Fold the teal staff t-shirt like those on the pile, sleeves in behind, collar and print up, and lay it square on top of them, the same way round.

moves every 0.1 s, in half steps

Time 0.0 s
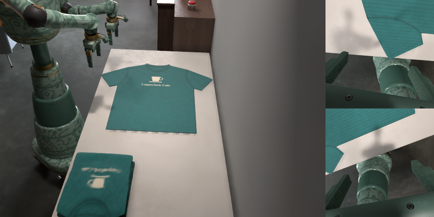C539 R416713607500600500482500402110e373631554 L427733703500600499482499402110e355687711

hold
Le501502510
Le504502527
Le506502535
R499498502
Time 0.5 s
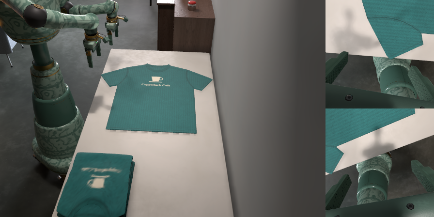C539 R416713606500600500482501402110e373631554 L427733703500600500482500402110e356687715

hold
hold
L498498499
hold
hold
hold
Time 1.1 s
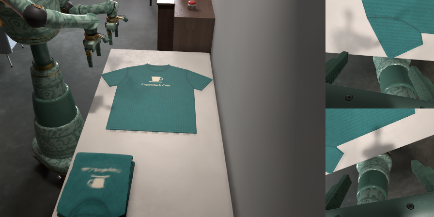C539 R416713607500600500482500402110e373631554 L427733703500600499482499402110e356688716

B501495505
B505483517
B509469529
B512461537
B513459540
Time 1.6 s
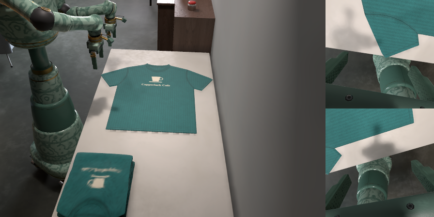C539 R422713601500600501491501400110e383631547 L424733698500600499491499400110e353688707

B511464535
B507475524
B503489511
hold
R497498505
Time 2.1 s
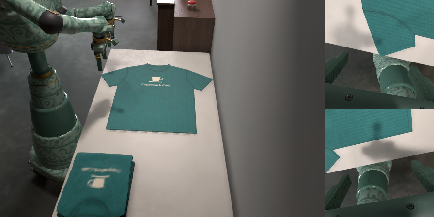C539 R427713599500600500497500400110e393631540 L423733695500600499497499400110e351688698

hold
hold
R507500490500508500500 L507494500500508500500
R509498487500518500495 L513490509500516500495
R511498483500522500500 L517490511500522500500
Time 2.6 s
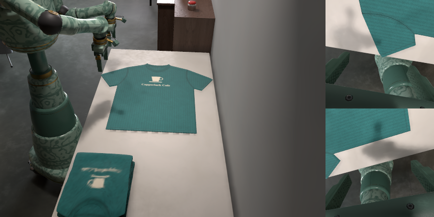C539 R428713596500600501489501401105e392631540 L425732696500600499489499401105e353687699

R513498480500524500493 L518490509500524500496
R517498475500526500500 L521486509500526500500
R517498475500528500496 L523484508500528500496
R517498475500528500500 L524486511500530500500
R518498473500530500496 L526484515500530500496
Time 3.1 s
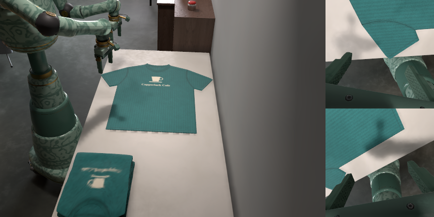C539 R433713590500600501464501407094e391631538 L431729699500600499464500407093e359685703

R520498473500532500500 L526484512500532500500
R522498471498534499496 L527482511500532500496
R520498470498534499500 L528482512500534500500
R521498468500534500495 L529482514500534500496
R521498468500536500500 L529482514500536500500
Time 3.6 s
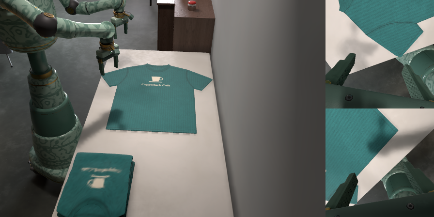C539 R439713582500600500437500423085e389632536 L439724702500600500436500423085e367681708

R521498468500536500496 L529482514500536500495
R521498468500536500500 L530480513498536499500
R522496467498536499496 L530480513498536499496
R522496467498536499500 L529482514500536500500
R523498469501536498496 L529482514501534498496
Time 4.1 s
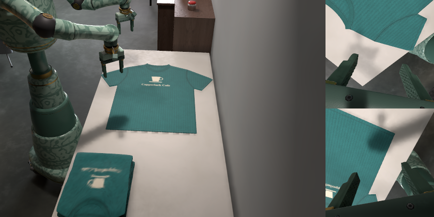C539 R445712573500600500414500449073e389632535 L447719706500600500414499449072e375676713

R522498471500534500500 L529482514501534498500
R519498472498534499496 L527482513500534500496
R519498472498532499500 L526484512500532500500
R519498472500530500497 L524484511498530499497
R517498475500530500500 L524484511500528500500
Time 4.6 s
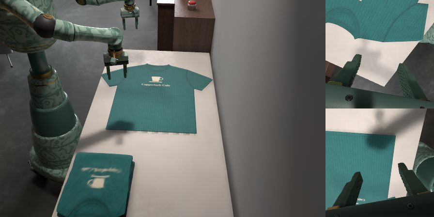C539 R451712566500600500403500477066e389633536 L455715709500600500403500477065e382669717

R516498477498528499497 L524484511500528500497
R516498477498526499500 L521486509500526500500
R514498478501524498500 L519488508500524500500
R513498480501522498500 L518488509501522498500
R512498482500518500500 L516488508499520497500
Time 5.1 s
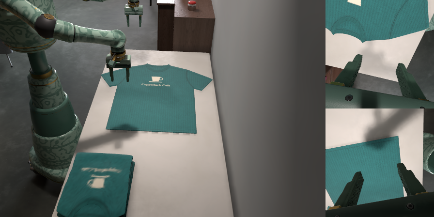C539 R455712560500600500400500500063e390634537 L460712712500600500400500500062e388663718

R507498490500512500500
R501498498498504499497 L503498502500504500497
L499498502500500500497
L498498499
hold
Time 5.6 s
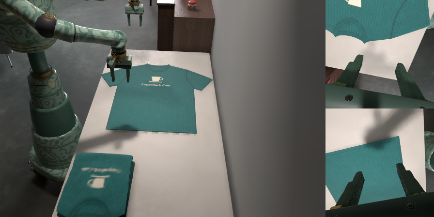C539 R455712559500600500400500504060e390634538 L461711712500600500400500503059e389662719

hold
hold
R500500500 L499502502
R500508500e500510500 L499508502e502508501
R500518500e500518500 L500516500e501518503
R498526499e501524498 L498524499e501528503
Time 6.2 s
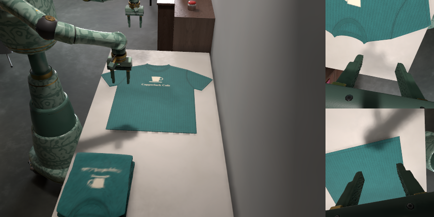C539 R456714559500600500400500504060e390636538 L461714712500600500400500503059e389664719

R500532500e501530498 L500532500e502536501
R498542499e503538499 L500542500e502542501
R497550501e502544501 L498550499e502544501
R500550500e503544502 L498550499e499542502
R500544500e502540501 L499544502e500542500
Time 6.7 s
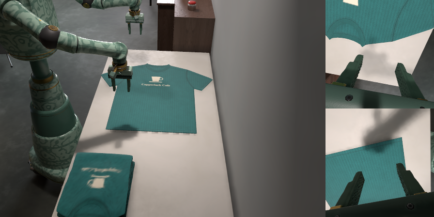C539 R456727559500600500400500504060e391646538 L461727712500600500400500503059e389675719

R497538501e501538498 L499540502e502542501
R497538501e502538497 L498540499e501540503
R498538499e503536499 L498538499e501540503
R500536500e504536498 L500536500e502540501
R500536500e502536497 L500536500e502542501
